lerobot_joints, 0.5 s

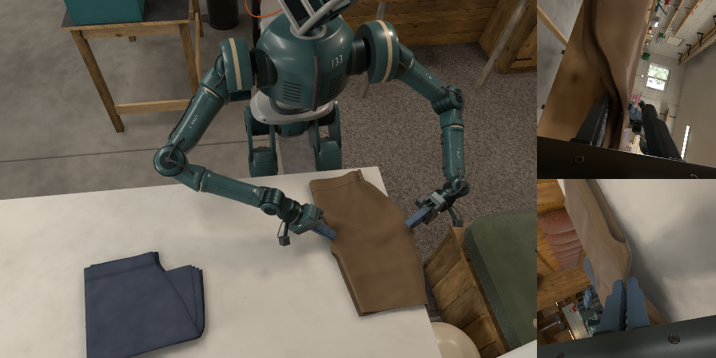R joints 60 44 -88 108 -120 21 95, 471 -15 32, 38 76 -52, -24 -46 -85, 4. L joints 19 55 -40 83 -25 50 -18, 484 224 22, 41 -91 -12, 6 -10 99, 40. Torso joints 350. Base. Camera 971 -303 1086, -57 11 -82, 20 98 0
{"right_j1.pos": 59.8, "right_j2.pos": 44.5, "right_j3.pos": -87.5, "right_j4.pos": 107.6, "right_j5.pos": -119.8, "right_j6.pos": 20.6, "right_j7.pos": 94.7, "right_grip.pos": 3, "left_j1.pos": 18.7, "left_j2.pos": 55.0, "left_j3.pos": -39.9, "left_j4.pos": 83.1, "left_j5.pos": -25.4, "left_j6.pos": 49.5, "left_j7.pos": -18.0, "left_grip.pos": 36, "t1.pos": 349.9, "forward.pos": 0.0, "left.pos": 0.0, "turn_left.pos": 0.0}

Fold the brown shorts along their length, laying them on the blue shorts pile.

{"right_j1.pos": 59.9, "right_j2.pos": 44.5, "right_j3.pos": -87.5, "right_j4.pos": 107.6, "right_j5.pos": -119.7, "right_j6.pos": 20.6, "right_j7.pos": 94.7, "right_grip.pos": 0, "left_j1.pos": 19.2, "left_j2.pos": 56.6, "left_j3.pos": -40.1, "left_j4.pos": 85.2, "left_j5.pos": -25.7, "left_j6.pos": 48.3, "left_j7.pos": -16.1, "left_grip.pos": 36, "t1.pos": 349.9, "forward.pos": -0.1, "left.pos": 0.1, "turn_left.pos": 0.0}
